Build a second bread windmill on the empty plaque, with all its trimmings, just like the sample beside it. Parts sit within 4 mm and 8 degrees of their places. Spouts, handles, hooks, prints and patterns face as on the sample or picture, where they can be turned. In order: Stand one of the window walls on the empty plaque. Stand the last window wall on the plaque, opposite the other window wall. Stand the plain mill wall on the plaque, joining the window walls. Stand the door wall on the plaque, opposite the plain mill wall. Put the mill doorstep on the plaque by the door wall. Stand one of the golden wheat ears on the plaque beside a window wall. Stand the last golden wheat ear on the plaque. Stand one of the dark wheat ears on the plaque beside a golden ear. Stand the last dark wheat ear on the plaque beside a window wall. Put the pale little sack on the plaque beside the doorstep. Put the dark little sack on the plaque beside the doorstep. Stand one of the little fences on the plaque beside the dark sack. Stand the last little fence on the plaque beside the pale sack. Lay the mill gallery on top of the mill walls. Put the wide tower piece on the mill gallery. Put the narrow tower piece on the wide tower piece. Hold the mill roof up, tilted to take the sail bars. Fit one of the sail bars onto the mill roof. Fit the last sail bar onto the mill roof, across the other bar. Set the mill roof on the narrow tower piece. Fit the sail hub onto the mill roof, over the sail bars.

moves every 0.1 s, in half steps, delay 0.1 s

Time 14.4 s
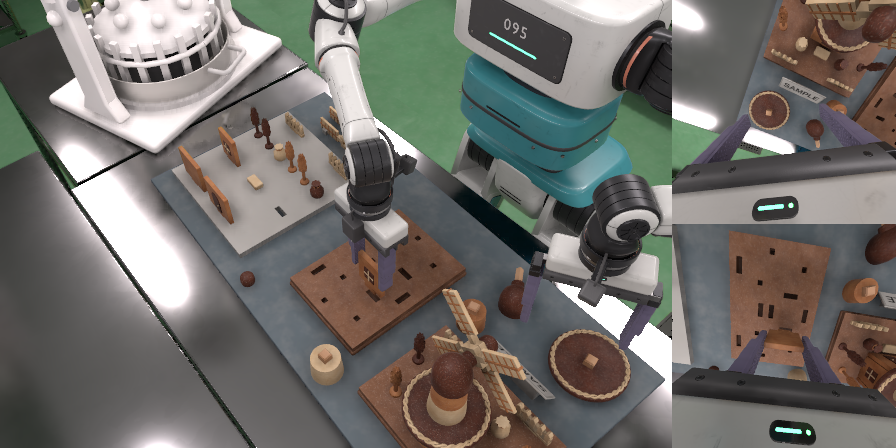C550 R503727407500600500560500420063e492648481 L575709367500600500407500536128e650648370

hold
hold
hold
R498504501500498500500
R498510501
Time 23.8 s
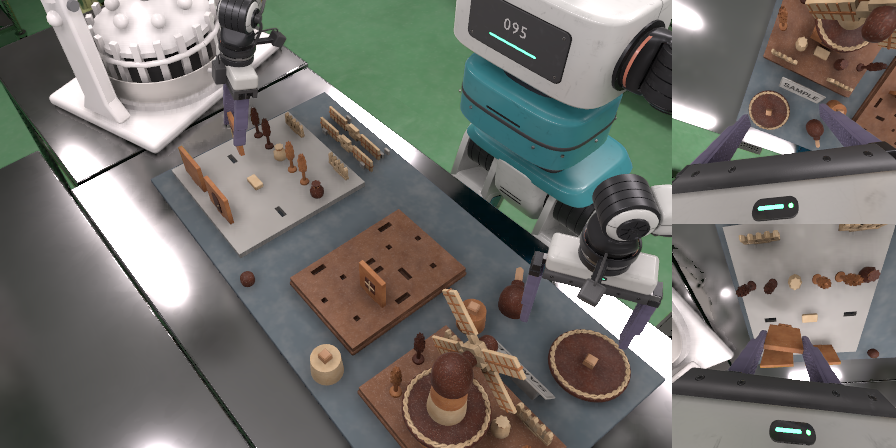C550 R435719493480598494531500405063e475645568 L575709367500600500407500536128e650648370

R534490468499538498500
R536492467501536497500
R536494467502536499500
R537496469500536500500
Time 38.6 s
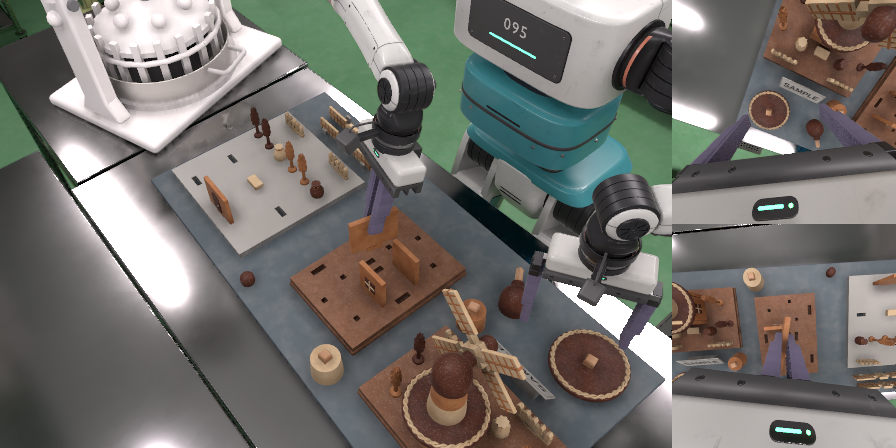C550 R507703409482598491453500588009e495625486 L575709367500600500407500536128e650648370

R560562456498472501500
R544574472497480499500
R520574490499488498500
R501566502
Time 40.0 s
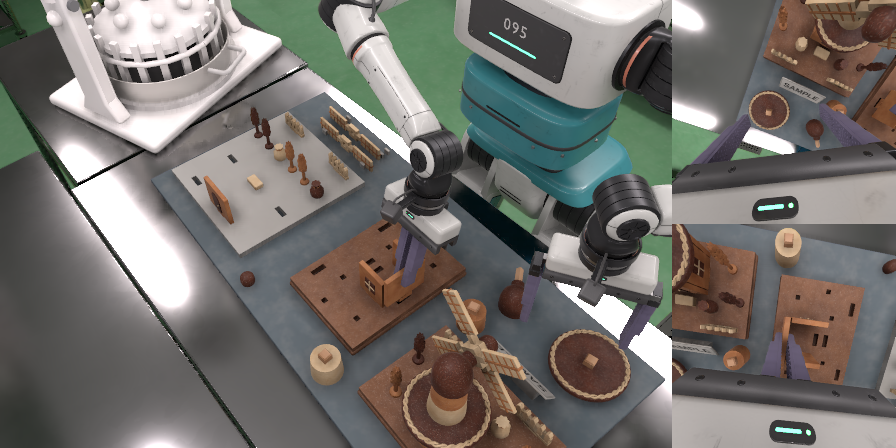C550 R515727404483598488440499580009e497638478 L575709367500600500407500536128e650648370

R500518500
R500518500
R500512500
hold
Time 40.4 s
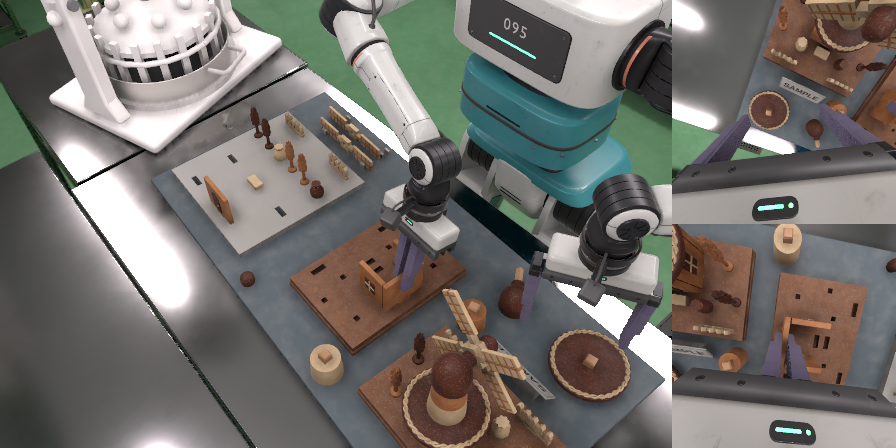C550 R515731404483598488440499580009e497640477 L575709367500600500407500536128e650648370

hold
R500502500500500500515
hold
hold
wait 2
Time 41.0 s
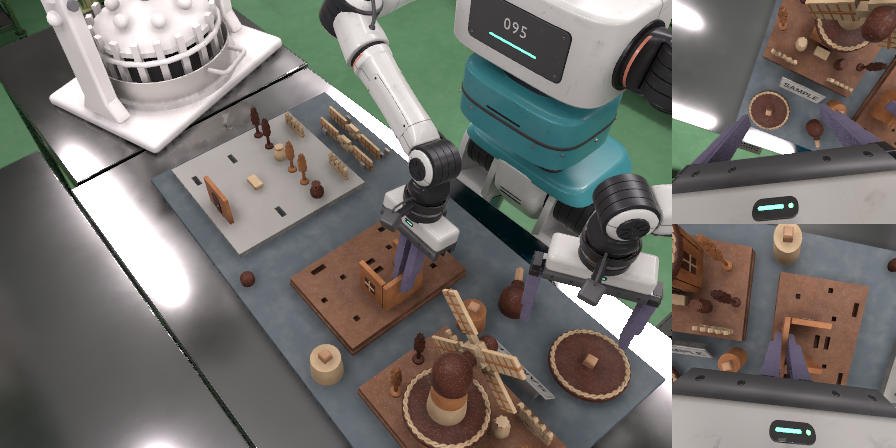C550 R515731404483598488440499580024e497640477 L575709367500600500407500536128e650648370

hold
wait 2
R504486502
R503468505500498500510
R495448515500496500500
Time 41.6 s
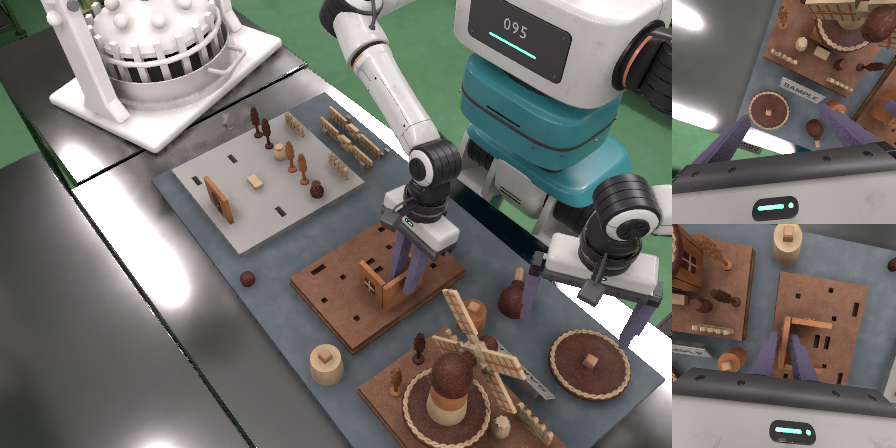C550 R515729405483598488439499580024e497638478 L575709367500600500407500536128e650648370

R483438525502494499500
R459450536504482500500
R438470545507470500500
R429484546510466501500
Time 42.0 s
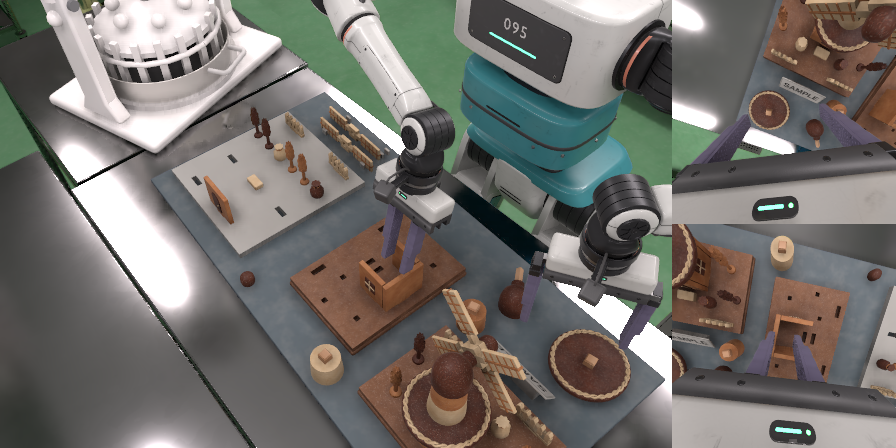C550 R509718411484598488431498573034e490632487 L575709367500600500407500536128e650648370

R429490546510464501500
R431492544509464499500
R429494546507464500500e465500553
R428496544507464500500e470500553
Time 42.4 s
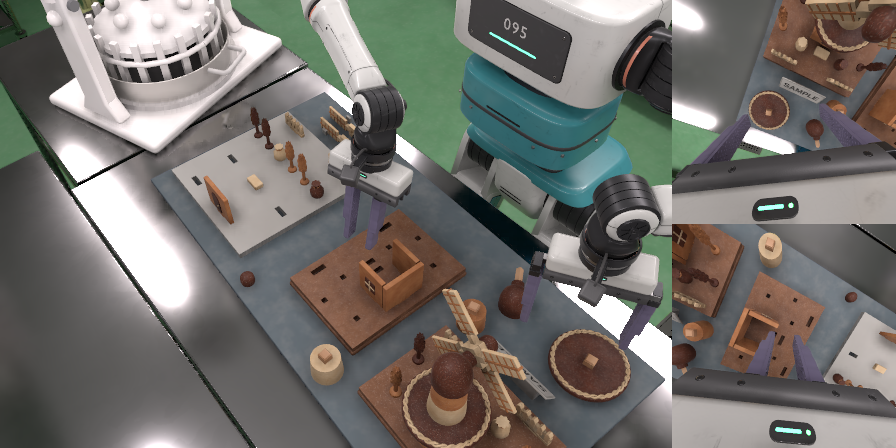C550 R494716421488599491414494551034e481632499 L575709367500600500407500536128e650648370

R428496544507464500500
R428500544509464499500
R428500544509464499500
R428500544506464498500
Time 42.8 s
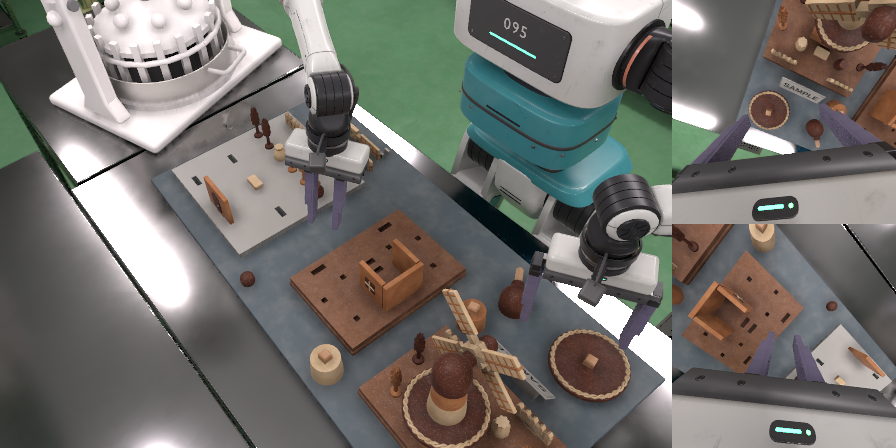C550 R478715431491599493404493525034e475634510 L575709367500600500407500536128e650648370

R429500546506464498500
R428502544506464498500
R427502542504462500500
R428504544504462500500
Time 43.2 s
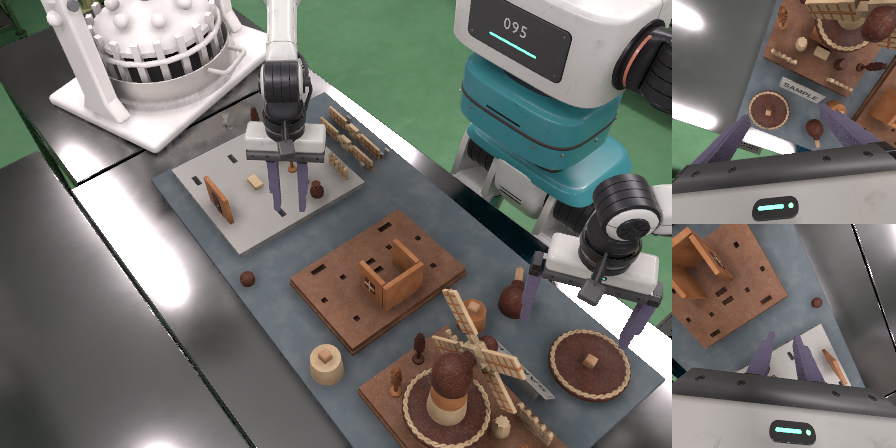C550 R462715441494600495400494498034e472638519 L575709367500600500407500536128e650648370

R428506544506464498500
R428508544506464498500
R428508544503462498500
R428510544503462498500
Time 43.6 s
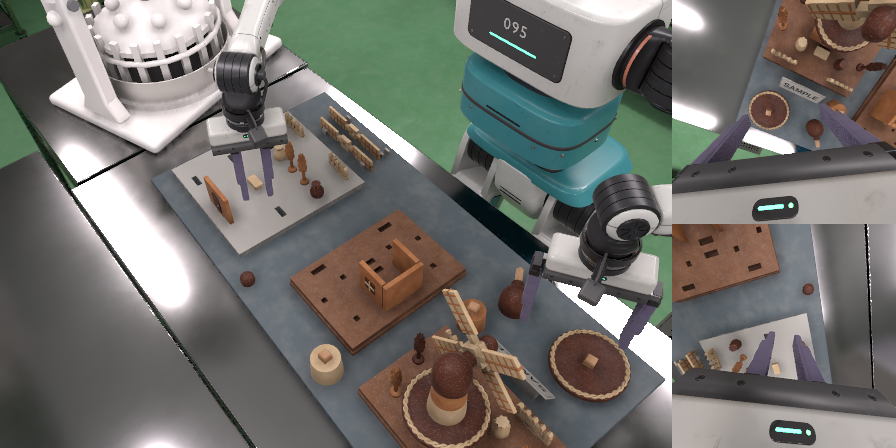C550 R446717451497600498405496470034e470642525 L575709367500600500407500536128e650648370

R430514543503464498500
R431518540503466498500
R437524538503470498500
R455526527503482501500
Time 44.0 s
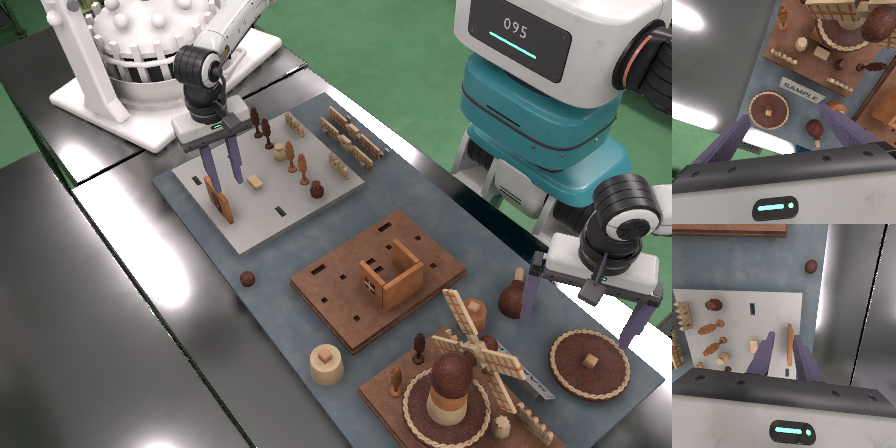C550 R431720460500600499416500446034e469646525 L575709367500600500407500536128e650648370

R474524515501492502500
R489514505
hold
hold
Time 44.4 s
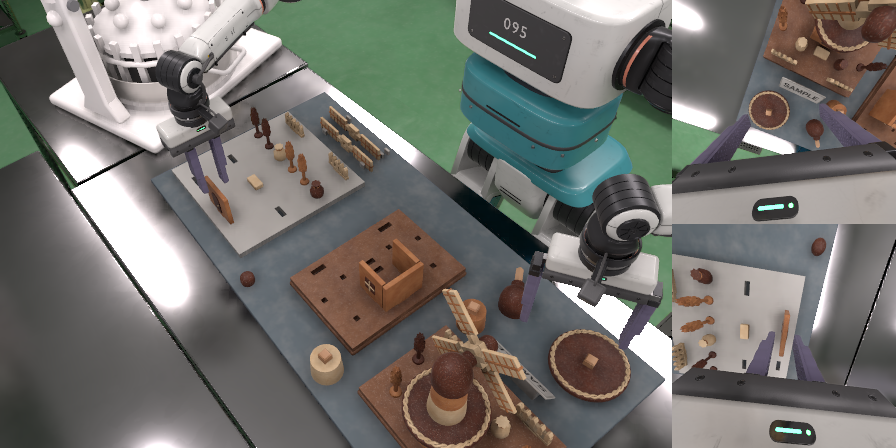C550 R426724463500600500419500441034e469648524 L575709367500600500407500536128e650648370

hold
R500508500
R501518502
R501530502e500504496
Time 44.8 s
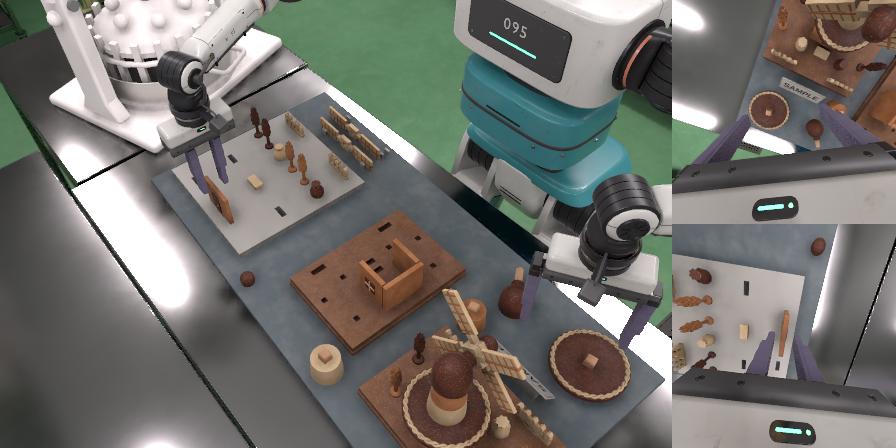C550 R426725463500600500419500441034e469649524 L575709367500600500407500536128e650648370

R500538500e500508493
R501532497e501514497
R502524499
hold
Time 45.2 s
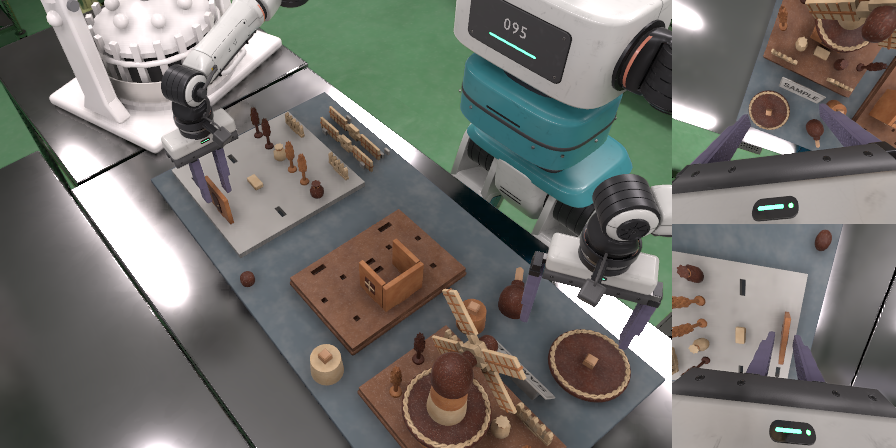C550 R426733463500600500419500441034e469651523 L575709367500600500407500536128e650648370

R500502500
R500500500500500500474
hold
hold
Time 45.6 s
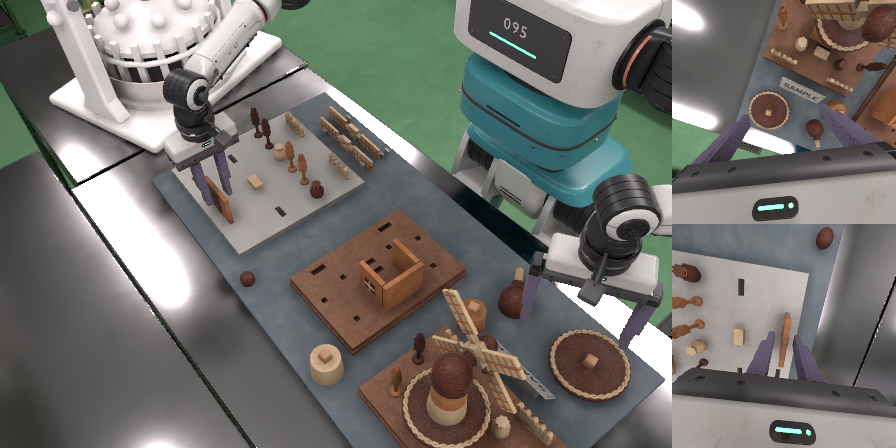C550 R426733463500600500419500441025e469652523 L575709367500600500407500536128e650648370

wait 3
R500500500500500500497
hold
hold
R500488500
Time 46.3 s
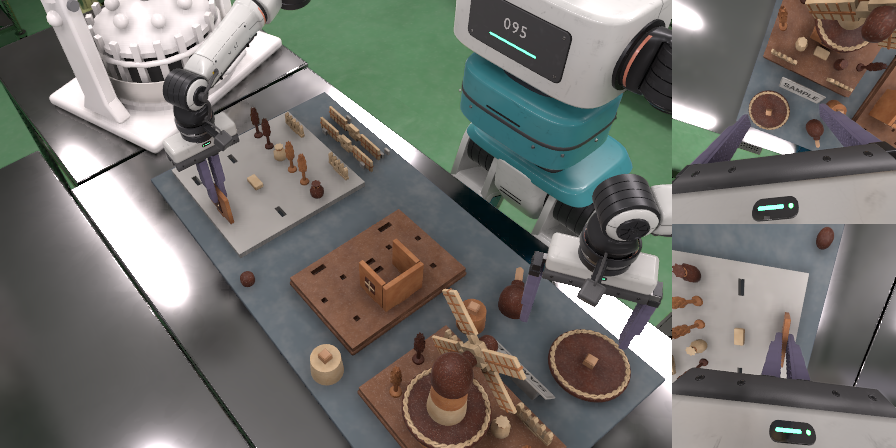C550 R426733463500600500419500441008e469652523 L575709367500600500407500536128e650648370

R502474499
R508460495500502500500
R521452489500508500500
R539456479500520500500
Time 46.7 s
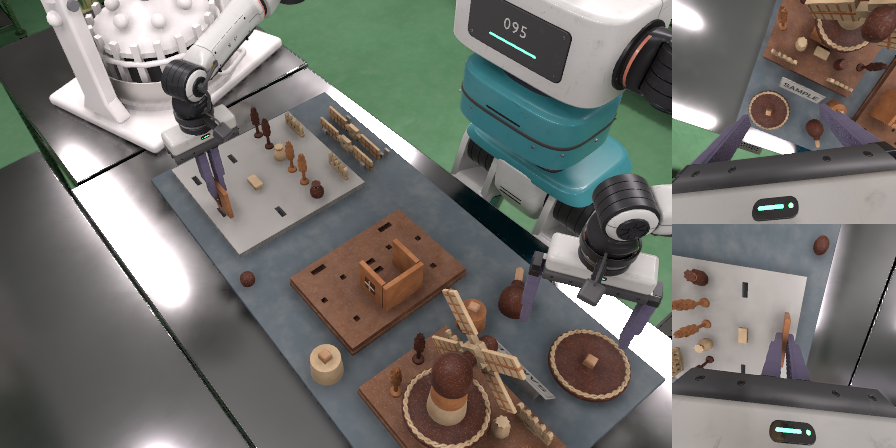C550 R428726462500600500418500443008e469648524 L575709367500600500407500536128e650648370

R554466472500530500500
R559476469500536500500
R561480470500536500500
R561484470499536498500
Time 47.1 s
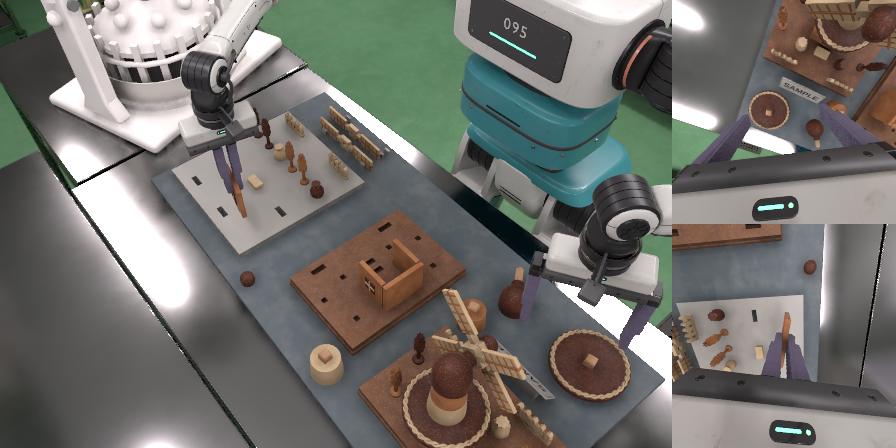C550 R441719455499600500406499465008e470643524 L575709367500600500407500536128e650648370

R562486467499536498500
R562488467501536497500
R562490467501536497500
R562492467500538500500e509480477
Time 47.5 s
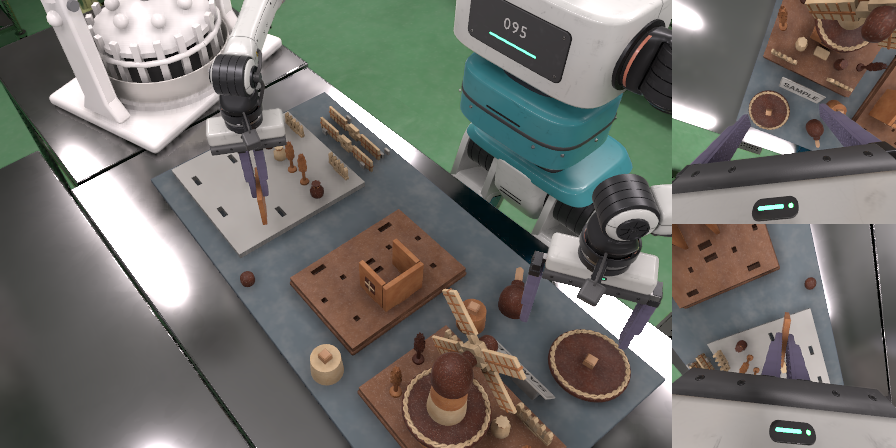C550 R454717448500600500400500492008e471640521 L575709367500600500407500536128e650648370

R564494466500538500500
R562494467500536500500
R563496469499536498500
R562498467499536498500
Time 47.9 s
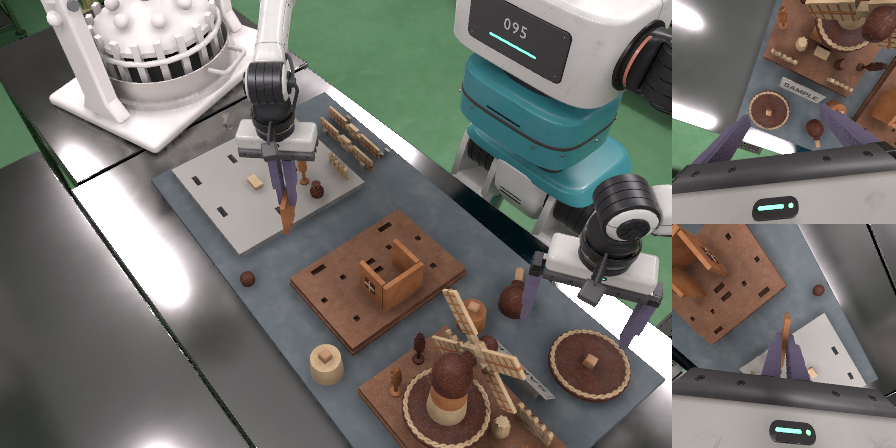C550 R468716441500600500402500520008e473637515 L575709367500600500407500536128e650648370

R562500467500536500500
R564502466500536500500
R562504467499536498500
R562506467499536498500
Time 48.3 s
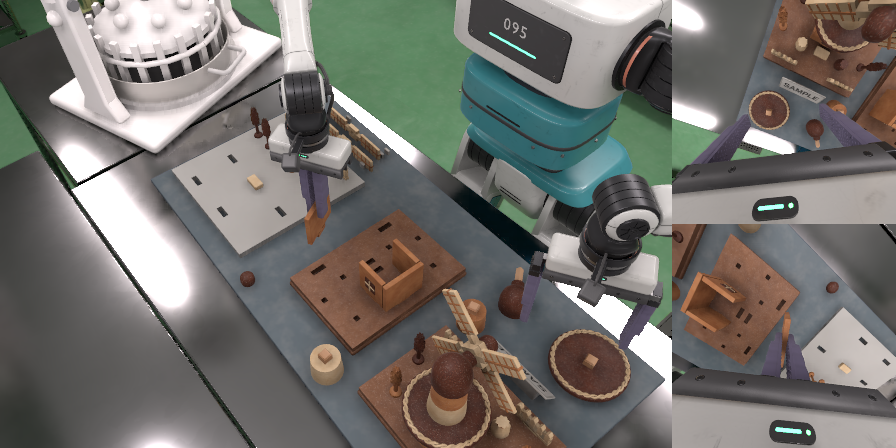C550 R482716434500600500411500546008e476635507 L575709367500600500407500536128e650648370

R562508467500536500500
R562512467502536499500
R559518466502536499500e527496454
R556526469500534500500
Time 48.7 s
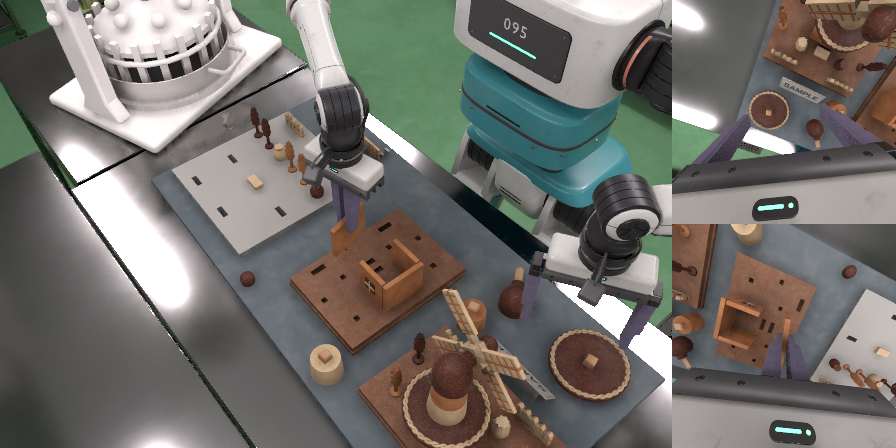C550 R496719426500600501427500569008e481634497 L575709367500600500407500536128e650648370

R550530470497532499500
R534532478499520498500
R517528486500508500500
R507516493
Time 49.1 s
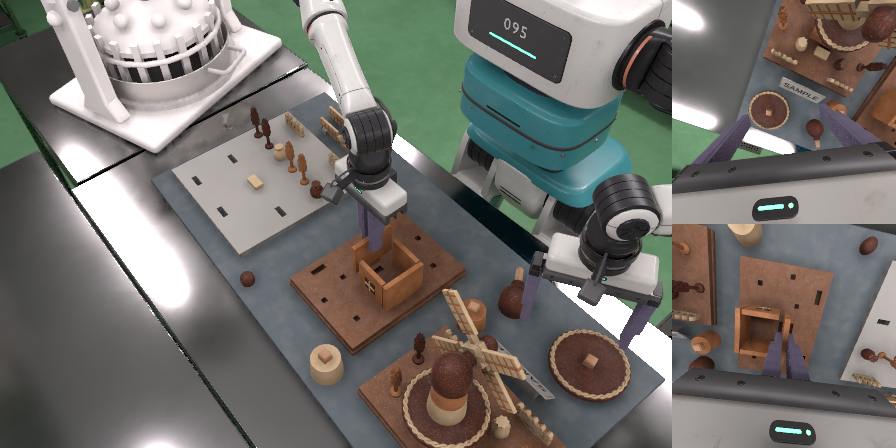C550 R503726421500600500439500579008e485637491 L575709367500600500407500536128e650648370

R502504499
hold
hold
R502502499
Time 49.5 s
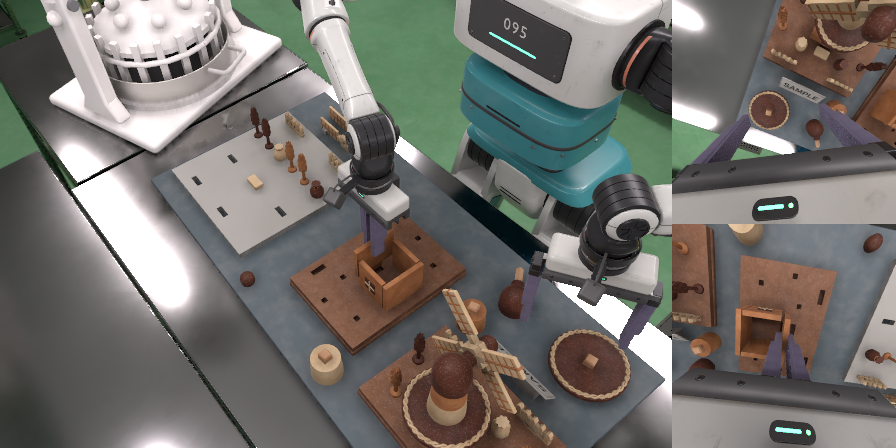C550 R504726421500600500439500579008e485637491 L575709367500600500407500536128e650648370

R504508495
R504514495
R502516499
R500518500500502500500
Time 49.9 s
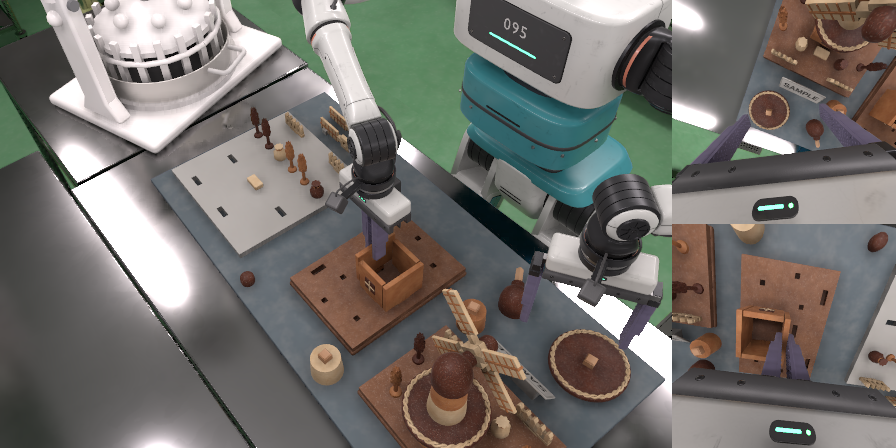C550 R504729420500600500439500579008e486639490 L575709367500600500407500536128e650648370

R500518500
R500512500
hold
hold
R500500500
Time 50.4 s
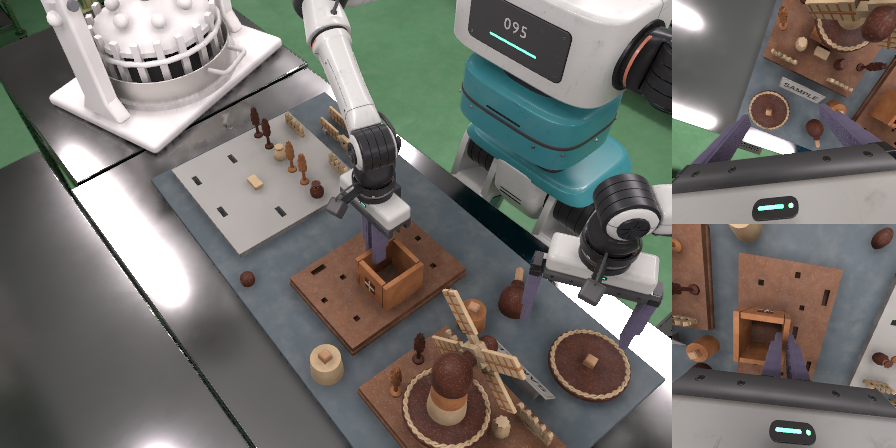C550 R504731420500600500440500580008e486640489 L575709367500600500407500536128e650648370

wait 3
R500500500500500500515
R500502500
R499502503
hold
hold
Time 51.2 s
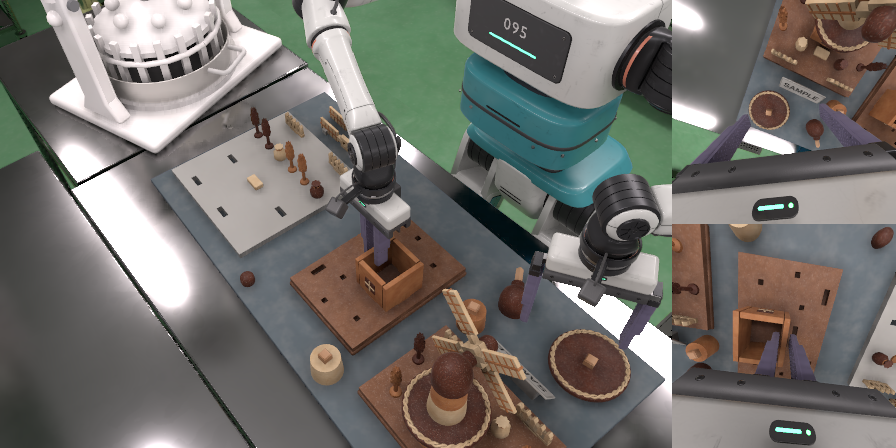C550 R504731421500600500440500580023e485640489 L575709367500600500407500536128e650648370

hold
hold
hold
hold
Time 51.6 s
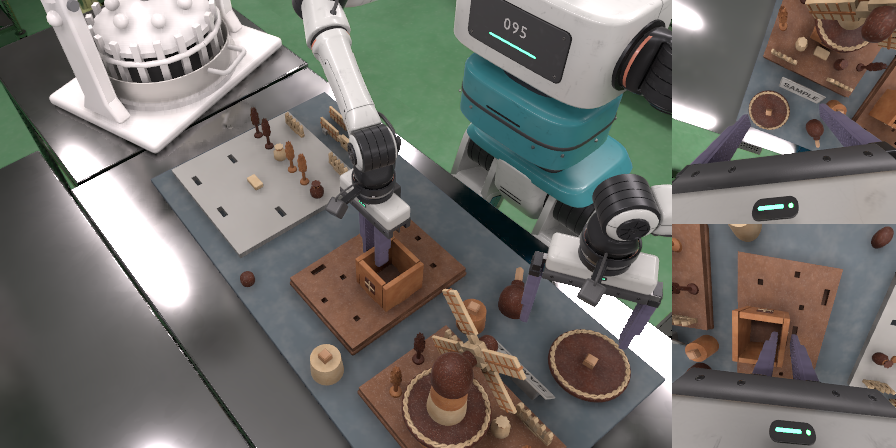C550 R504731421500600500440500580023e485640489 L575709367500600500407500536128e650648370

R500488500
R498472501500500500535
R491452508
R478442521
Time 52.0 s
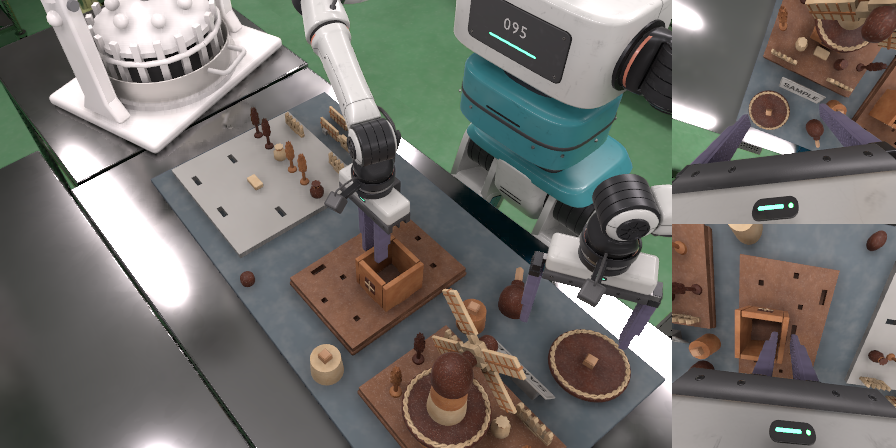C550 R503725421500600500440500580023e485637491 L575709367500600500407500536128e650648370

R456454543
R438474562
R429490570
R427496571
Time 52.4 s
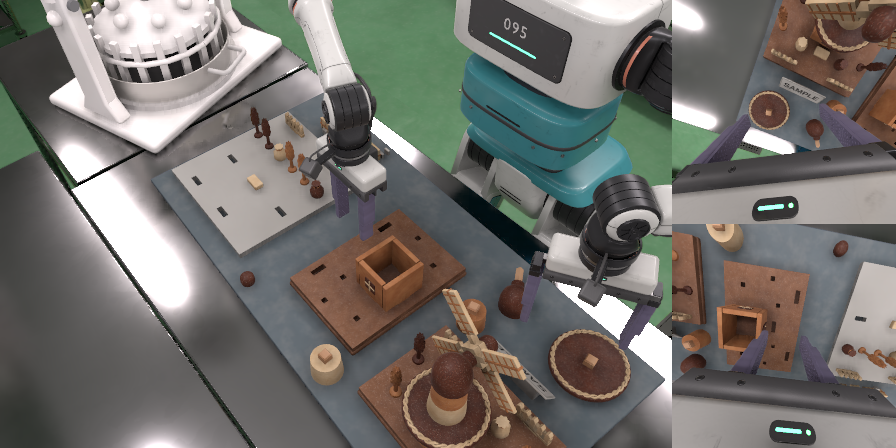C550 R491718433500600500440500580058e478633505 L575709367500600500407500536128e650648370

R429502570
R429504570
R429508570e482502571
R429512570501502502500e485504569
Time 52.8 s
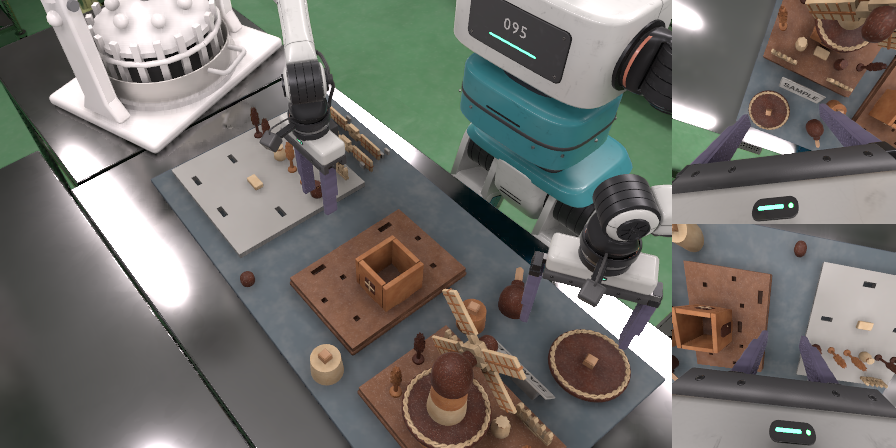C550 R475719449500600500440501580058e472633522 L575709367500600500407500536128e650648370

R429514570e488508567
R430518572
R430522569
R429526567
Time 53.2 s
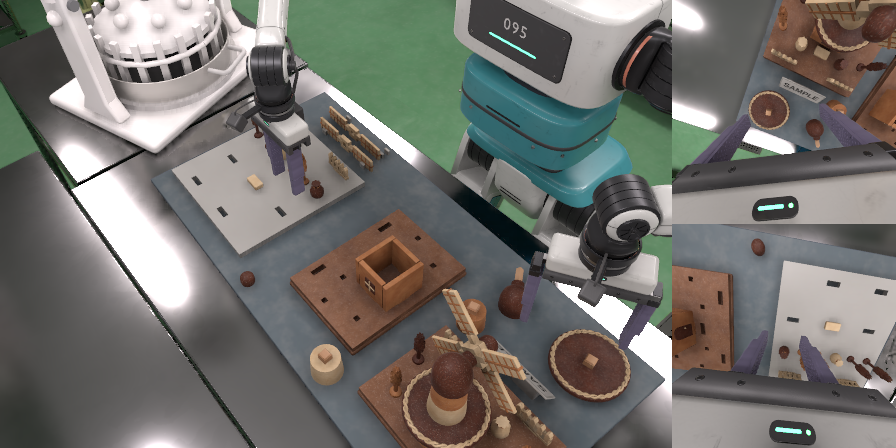C550 R460723465500600500440500580058e470636537 L575709367500600500407500536128e650648370

R431532566
R434538564500502500500
R443550556
R454554544
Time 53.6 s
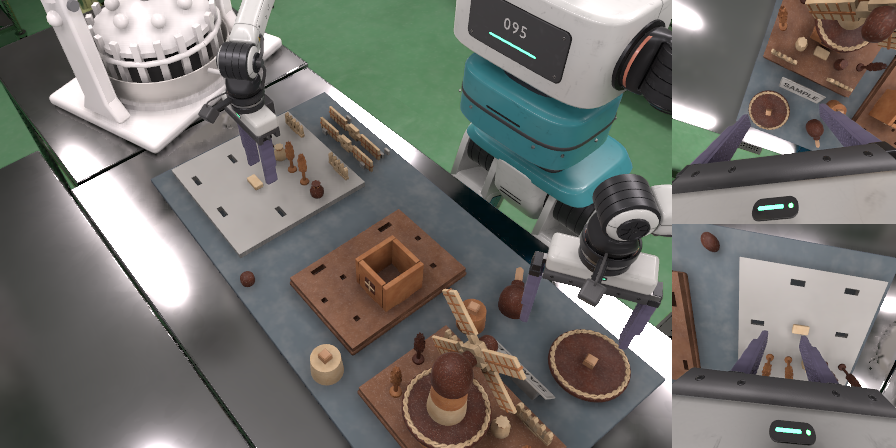C550 R445732478501600500441501581058e469642546 L575709367500600500407500536128e650648370

R472546527
R488532510e499508498
R497516502
hold
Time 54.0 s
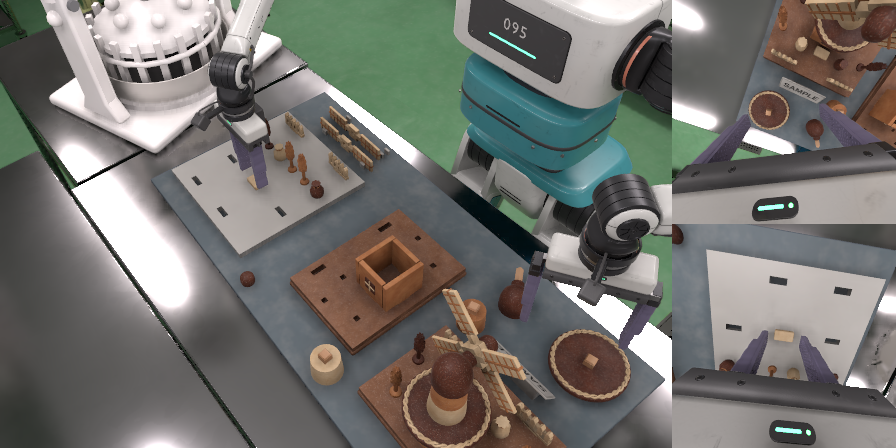C550 R442739482500600500441501581058e469645547 L575709367500600500407500536128e650648370

hold
R500508500
R500518500
R500524500
R500522500
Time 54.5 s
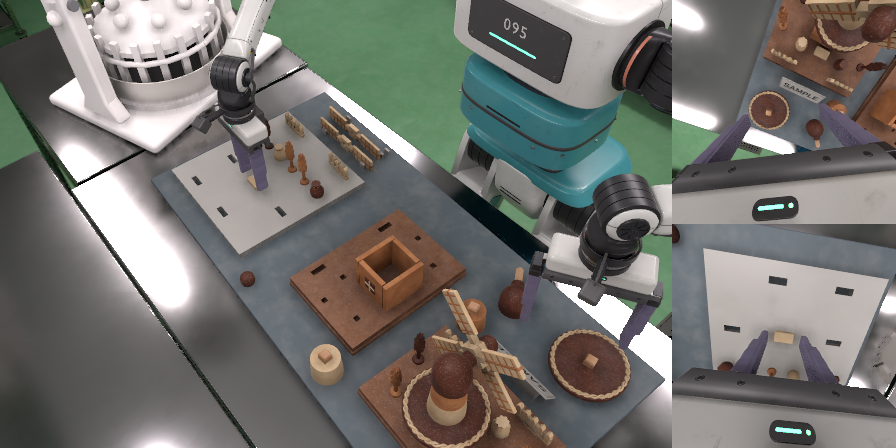C550 R442742482500600500441500581058e469647546 L575709367500600500407500536128e650648370

R500512500
hold
hold
R500500500500500500476
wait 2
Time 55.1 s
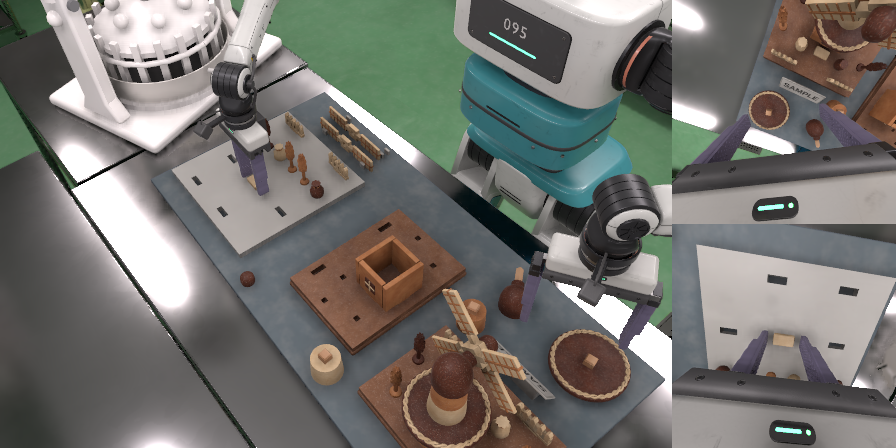C550 R441744482500600500441500581058e469647546 L575709367500600500407500536128e650648370

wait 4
R500502500500500500497
R500502500500500500497
R500502500500500500497
hold
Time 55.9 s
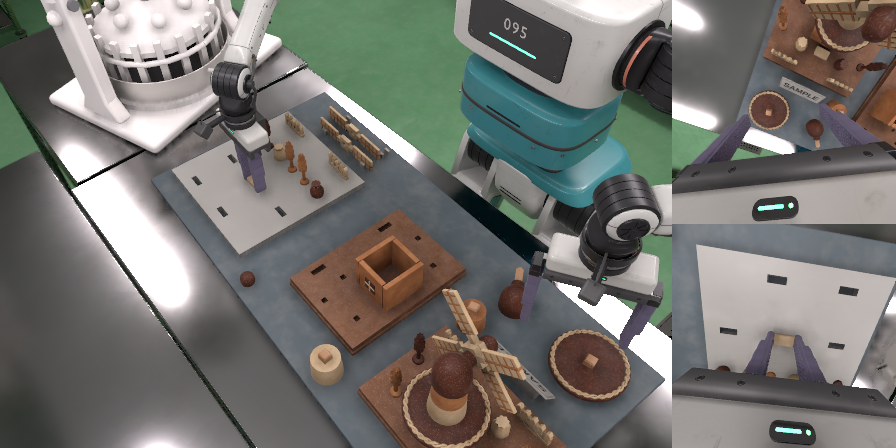C550 R441744482500600500441500581037e469647546 L575709367500600500407500536128e650648370

R500494500
R500480500
R504462495500496500500
R511450491500492500500
R519446481500484500500
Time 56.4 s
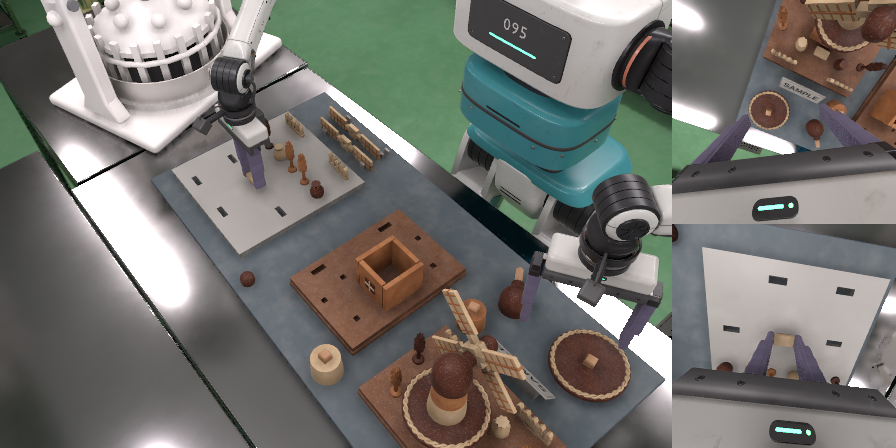C550 R442738482500600500439500580037e469645547 L575709367500600500407500536128e650648370

R531452470500472500500
R540460462500464500500
R544468457500462500500e500478471
R546474456502462499500
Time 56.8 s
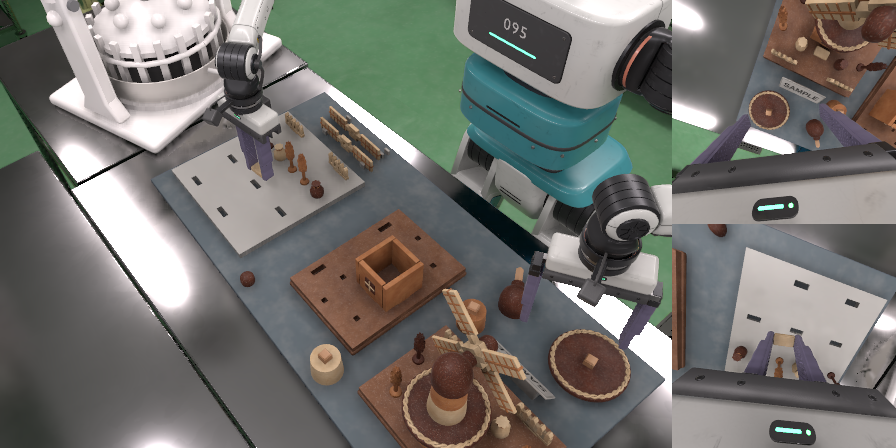C550 R449728475500600500423500564037e470640544 L575709367500600500407500536128e650648370

R546478456502464499500
R547482455500464500500
R548484452499462498500
R548486452499462498500
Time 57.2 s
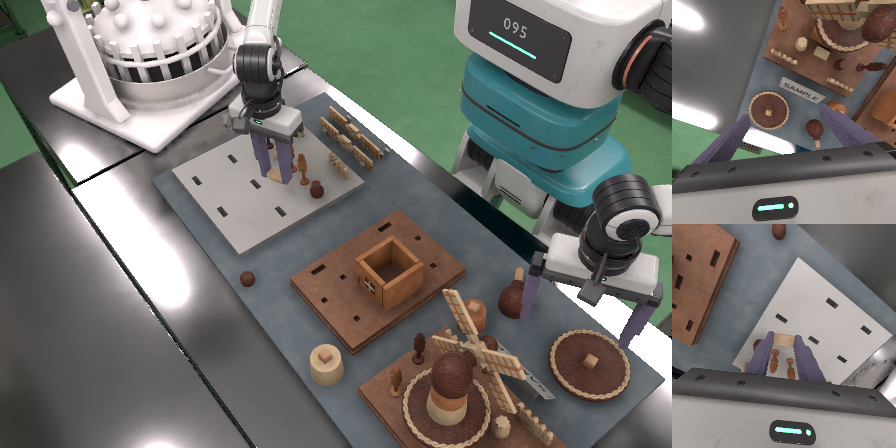C550 R459724465500600500408500540037e470638536 L575709367500600500407500536128e650648370

R549490454500464500500
R549490454500464500500
R549490454499462498500
R548494452499462498500e508492454
